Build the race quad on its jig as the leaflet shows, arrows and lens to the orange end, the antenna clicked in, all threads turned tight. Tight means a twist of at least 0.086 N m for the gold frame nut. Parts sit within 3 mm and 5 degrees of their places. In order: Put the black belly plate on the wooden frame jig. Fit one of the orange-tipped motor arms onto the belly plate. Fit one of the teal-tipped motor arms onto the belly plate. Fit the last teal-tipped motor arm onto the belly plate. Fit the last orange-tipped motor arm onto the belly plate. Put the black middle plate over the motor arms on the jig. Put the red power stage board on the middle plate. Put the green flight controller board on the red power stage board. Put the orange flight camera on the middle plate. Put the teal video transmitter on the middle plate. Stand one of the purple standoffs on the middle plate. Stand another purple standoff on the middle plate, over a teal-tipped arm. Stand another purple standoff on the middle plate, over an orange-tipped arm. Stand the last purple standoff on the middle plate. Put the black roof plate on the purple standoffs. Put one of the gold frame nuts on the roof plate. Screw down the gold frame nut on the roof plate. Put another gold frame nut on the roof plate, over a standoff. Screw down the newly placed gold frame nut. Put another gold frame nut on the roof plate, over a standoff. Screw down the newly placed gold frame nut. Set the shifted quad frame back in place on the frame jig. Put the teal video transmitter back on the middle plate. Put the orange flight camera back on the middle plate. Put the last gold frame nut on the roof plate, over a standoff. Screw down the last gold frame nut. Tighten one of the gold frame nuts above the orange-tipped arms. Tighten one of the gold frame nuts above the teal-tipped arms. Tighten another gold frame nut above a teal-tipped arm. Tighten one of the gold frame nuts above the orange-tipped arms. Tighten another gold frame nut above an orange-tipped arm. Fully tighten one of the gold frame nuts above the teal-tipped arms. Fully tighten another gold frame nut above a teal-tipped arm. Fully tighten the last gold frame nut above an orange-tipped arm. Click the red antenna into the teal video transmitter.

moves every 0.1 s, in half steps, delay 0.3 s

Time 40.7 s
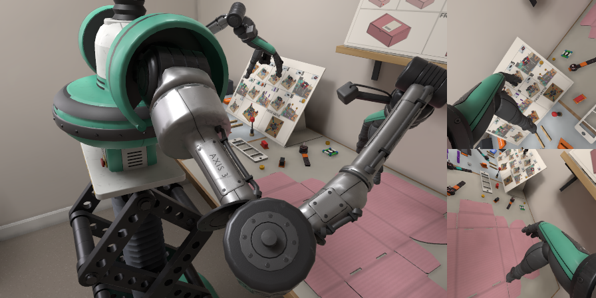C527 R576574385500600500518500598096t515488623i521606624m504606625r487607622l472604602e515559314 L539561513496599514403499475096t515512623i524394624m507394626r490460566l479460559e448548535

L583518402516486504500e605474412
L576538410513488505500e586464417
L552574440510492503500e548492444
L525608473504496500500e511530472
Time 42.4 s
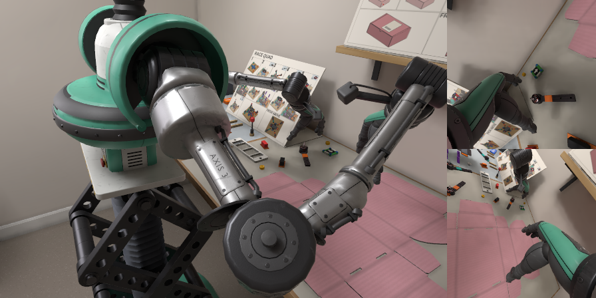C527 R576574385500600500518500598096t515488623i521606624m504606625r487607622l472604602e515559314 L569602479485594531409500458096t515512623i524394624m507394626r490460566l479460559e485555505

L505530503t500489501i500515501m500512500
L506534501t500488500i500513500m500513500
L503534502t500488500i500513500m500513500
L502530501t500488500i500511500m500512500
L502524501t500488500i500505500m500511500
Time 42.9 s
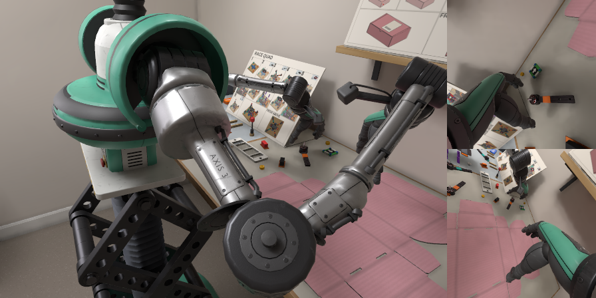C527 R576573385500600500518500598096t515488623i521606624m504606625r487607622l472604602e515559314 L570606480485594531410500457081t515502624i524409625m507404625r490460566l479460559e485556503

L500518500t500498500m500501500
L498512499t500495500i500504500m500502500r500499498l500500499
Lt500498500i500501500m500503500r500499500l500501500
Li500501500m500502500
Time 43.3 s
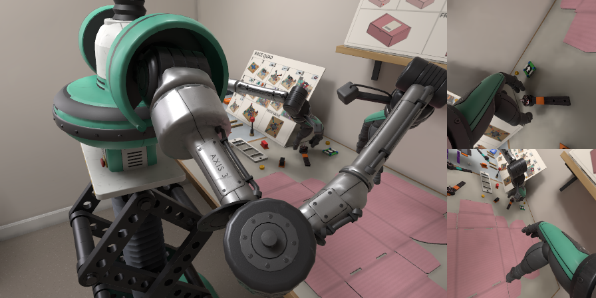C527 R576573385500600500518500598096t515488623i521606624m504606625r487607622l472604602e515559314 L570613480485594531410500457052t515487625i524422625m507420625r490460566l479460559e484559502

L500498500t500494499i500503499m500504499r500500499l500500499
Lt500499500i500501500m500501500r500501500l500500501
Li500499500
Lr500500501
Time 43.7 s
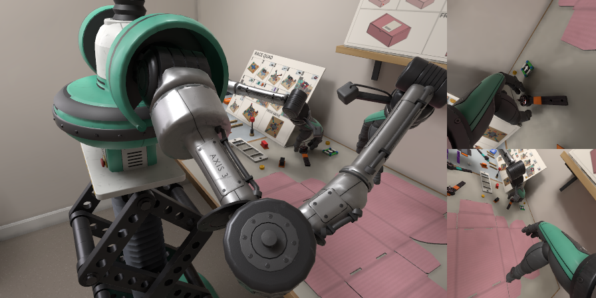C527 R576573385500600500518500598096t515488623i521606624m504606625r487607622l472604602e515559314 L570614480485594531410500457046t515484625i524424625m507422625r490459566l479461559e484559502

L499498502
hold
hold
hold
Lt500494500i500504500m500505500
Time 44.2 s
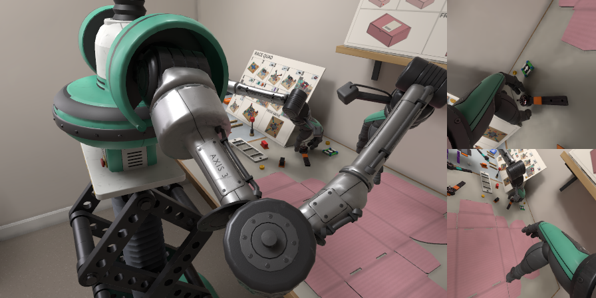C527 R576573385500600500518500598096t515488623i521606624m504606625r487607622l472604602e515559314 L570614480485594531410500457044t515483624i524424625m507423625r490460566l478461560e484559502

hold
Li500504500m500505500
Lt500495500i500504500m500505500
Lt500496500i500504500m500504500
Lt500496500i500504500m500505500
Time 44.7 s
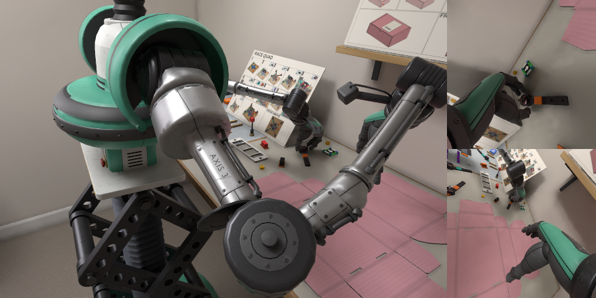C527 R576573385500600500518500598096t515488623i521606624m504606625r487607622l472604602e515559314 L570614480485594531410500457035t515478625i524428625m507428625r490460566l478461560e484559502

Lt500495500i500504500m500505500
Lt500495500i500504500m500505500
Lt500500499i500504500m500499500
Lt500497499i500499500m500501499
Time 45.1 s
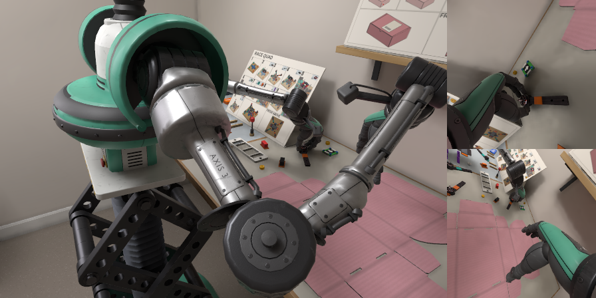C527 R576573385500600500518500598096t515488623i521606624m504606625r487607622l472604602e515559314 L570614480485594531410500457026t515473625i524433625m507433625r490460566l478461560e484559502

Lt500492498i500501500m500503499r500500499l501500499
Lt501490498i500502499m500505499r500500497l501500497
Lt500493499m500504499
Li499503499r500500497l501500497
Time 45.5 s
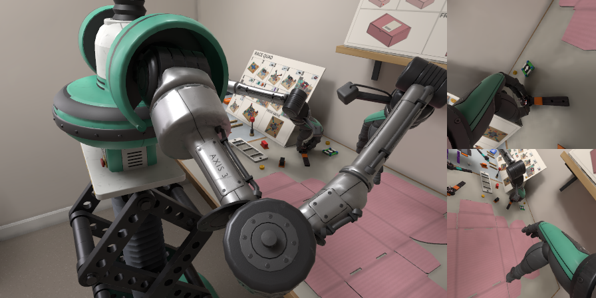C527 R576573385500600500518500598096t515488623i521606624m504606625r487607622l472604602e515559314 L570614480485594531410500457024t515473624i524434625m507434625r490460566l478461560e484559502

Lr500500497l500500497
Lr500500497
Lt501493498l500499498
L500494500t501492498r500499498
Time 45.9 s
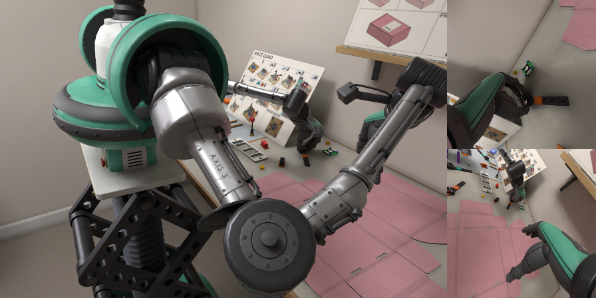C527 R576573385500600500518500598096t515488623i521606624m504606625r487607622l472604602e515559314 L570614480485594531410500457023t515472625i524434625m507434625r490460562l479461556e484559502

L500484500l500499498
L500466500m499504498
L500444500r499499498l500499499e508476511
L491422495l500499499e507468516
